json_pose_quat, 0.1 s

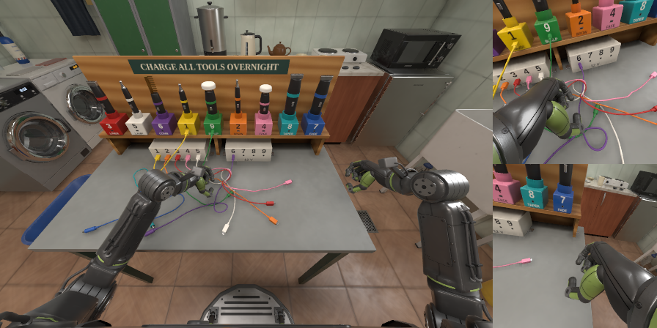R 448 -338 114, 17 43 -89, 96 -28 5, 17, tips 17 25 107, 17 69 107, 6 44 74, -10 40 66, -21 39 60. L 461 120 67, 6 -47 -88, -100 -6 -3, 17, tips 17 -25 106, 17 -69 108, 7 -44 74, -10 -40 66, -21 -39 59. Base. Head 0 46. Camera 102 -1 557, 70 0 -72, 0 -100 0
{"right": {"position": [0.448, -0.338, 0.114], "rotation": [0.121, -0.773, -0.589, -0.202], "gripper": 0.017, "thumb": [0.017, 0.025, 0.107], "index": [0.017, 0.069, 0.107], "middle": [0.006, 0.044, 0.074], "ring": [-0.010, 0.040, 0.066], "little": [-0.021, 0.039, 0.060]}, "left": {"position": [0.461, 0.120, 0.067], "rotation": [0.154, 0.703, -0.669, 0.187], "gripper": 0.017, "thumb": [0.017, -0.025, 0.106], "index": [0.017, -0.069, 0.108], "middle": [0.007, -0.044, 0.074], "ring": [-0.010, -0.040, 0.066], "little": [-0.021, -0.039, 0.059]}, "base": [0.000, 0.000, 0.000], "head": [0.000, 0.801]}

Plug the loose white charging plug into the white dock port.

{"right": {"little": [-0.022, 0.040, 0.059]}, "left": {"position": [0.454, 0.114, 0.067], "rotation": [0.169, 0.645, -0.725, 0.173], "index": [0.017, -0.069, 0.107], "ring": [-0.010, -0.041, 0.066]}, "head": [-0.002, 0.800]}
